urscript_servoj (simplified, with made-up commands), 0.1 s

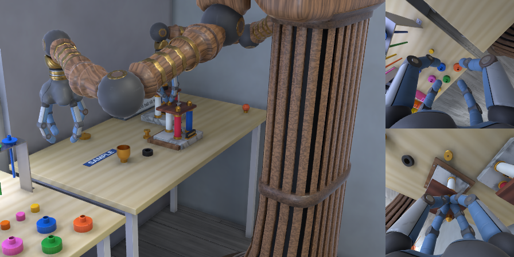R joints 37 65 -87 102 74 -102 161, 611 -110 184, -15 -2 -99, -12 -99 4, 6, tips 0 -11 178, 13 1 179, 0 14 179, -15 3 180. L joints 100 77 -90 123 79 -97 112, 445 560 268, 0 0 -100, 0 -100 0, 69, tips 0 45 179, 44 0 179, 0 -44 179, -44 0 179. Torso joints 384. Base. Camera -778 1442 874, 58 -72 -37, -77 -63 2
right: servoj([0.6505, 1.1396, -1.5225, 1.7849, 1.2845, -1.7887, 2.8096])
right: rq_move(247)
right: set_thumb([0.000, -0.011, 0.178])
right: set_index([0.013, 0.001, 0.179])
right: set_middle([0.000, 0.014, 0.179])
right: set_ring([-0.015, 0.003, 0.180])
left: servoj([1.7418, 1.3493, -1.5770, 2.1456, 1.3758, -1.6843, 1.9600])
left: rq_move(165)
left: set_thumb([0.000, 0.045, 0.179])
left: set_index([0.044, 0.000, 0.179])
left: set_middle([0.000, -0.044, 0.179])
left: set_ring([-0.044, 0.000, 0.179])
set_torso([0.384])
set_base([0.000, 0.000, 0.0000])

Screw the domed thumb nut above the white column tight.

right: servoj([0.6482, 1.1410, -1.5174, 1.7866, 1.2848, -1.7914, 2.8170])
right: rq_move(250)
right: set_thumb([0.000, -0.012, 0.178])
right: set_index([0.013, 0.000, 0.179])
right: set_middle([0.000, 0.011, 0.177])
right: set_ring([-0.010, -0.004, 0.178])
left: rq_move(164)
left: set_index([0.045, 0.000, 0.179])
left: set_middle([0.000, -0.045, 0.179])
set_base([0.000, 0.000, 0.0006])
